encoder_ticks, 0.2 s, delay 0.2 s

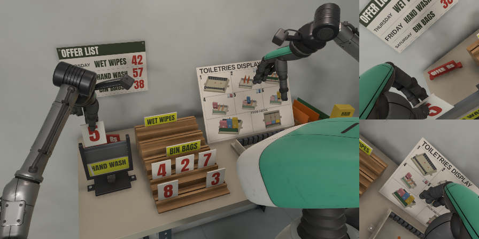R joints 154 48 -81 100 98 -103 53, 478 -169 296, 0 0 -100, 100 0 0, 96, tips 15 -12 123, 21 106 124, 4 106 125, -13 107 122, -28 104 102. L joints 141 64 -86 95 85 -85 27, 592 318 220, 11 4 -99, -99 5 -10, 0, tips 15 -38 124, 24 -52 126, 6 -52 125, -10 -43 56, -22 -42 51. Torso joints 108. Base. Camera -26 321 598, 78 -33 -53, -38 -92 1
3796,2599,1123,3185,3163,870,2650,96,15,-12,123,21,106,124,4,106,125,-13,107,122,-28,104,102,3650,2778,1072,3124,3014,1083,2352,0,15,-38,124,24,-52,126,6,-52,125,-10,-43,56,-22,-42,51,108,0,0,2048

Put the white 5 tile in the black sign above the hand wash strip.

3796,2598,1123,3185,3163,870,2650,96,15,-12,123,21,106,124,4,106,125,-13,107,122,-28,104,102,3647,2775,1070,3128,3009,1079,2338,0,17,-51,119,22,-46,123,5,-45,121,-11,-44,55,-21,-42,51,108,0,0,2048
